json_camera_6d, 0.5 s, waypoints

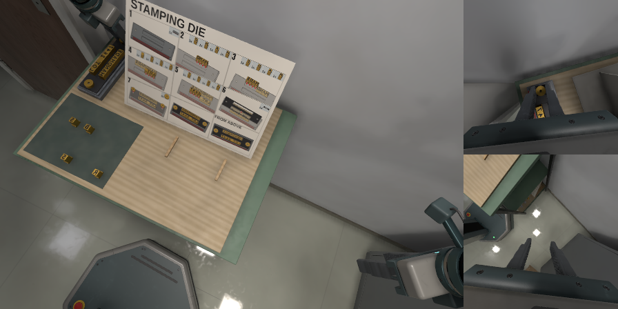R 290 215 500, -11 33 94, 98 -13 16, 50. L -344 -367 797, 6 10 99, 84 53 -10, 25. Base. Camera 717, 10 -34 -94
{"right": {"position": [0.290, 0.215, 0.500], "rotation": [-0.179, -0.933, 0.311, 0.978, -0.135, 0.159], "gripper": 0.050}, "left": {"position": [-0.344, -0.367, 0.797], "rotation": [0.538, -0.841, 0.050, 0.841, 0.531, -0.104], "gripper": 0.025}, "base": [0.000, 0.000, 0.000]}

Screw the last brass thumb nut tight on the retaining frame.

{"right": {"position": [0.291, 0.216, 0.501], "rotation": [-0.179, -0.934, 0.311, 0.978, -0.134, 0.159], "gripper": 0.050}, "left": {"position": [-0.345, -0.367, 0.797], "rotation": [0.894, -0.444, -0.064, 0.414, 0.870, -0.267], "gripper": 0.000}, "base": [0.000, 0.000, 0.000]}
